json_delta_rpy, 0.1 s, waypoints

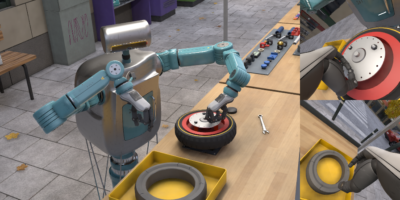R 447 -259 271, 0 0 -100, 100 -1 0, 32, tips 16 15 124, 15 79 126, 6 44 74. L 490 133 115, 0 0 -100, 40 91 0, 2, tips 18 -34 106, 18 -58 108, 7 -44 63. Base. Camera 1420 -1164 1020, -64 63 -44, 72 69 -8

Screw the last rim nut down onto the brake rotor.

{"right": {"position": {"x": 0.3, "y": -0.1, "z": -0.1}, "grip": 0.32, "thumb": {"thumb_x": 0.1, "thumb_y": 0.2, "thumb_z": -0.5}, "middle": {"middle_x": 0.0, "middle_y": 0.0, "middle_z": -1.6}}, "left": {"position": {"x": -1.6, "y": -0.1, "z": -1.0}, "rotation": {"roll": 0.4, "pitch": 0.2, "yaw": -41.7}, "grip": 0.01, "thumb": {"thumb_x": -0.5, "thumb_y": -2.5, "thumb_z": -0.6}, "index": {"index_x": 1.2, "index_y": 4.5, "index_z": -1.6}, "middle": {"middle_x": 0.0, "middle_y": 0.0, "middle_z": -0.1}}, "base": {"forward": 0.3, "left": -0.1, "turn_left": 0.0}}
